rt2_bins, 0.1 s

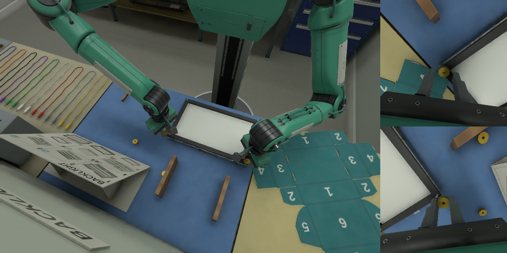R 498 -123 855, 1 0 -100, 92 -39 1, 21. L 484 223 839, 1 -1 -100, -75 -66 0, 35. Base. Camera 793 131 1549, -44 -21 -87, -38 93 -3

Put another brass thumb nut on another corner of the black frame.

0 124 128 129 128 128 134 254 128 128 128 128 128 128 173 128 128 128
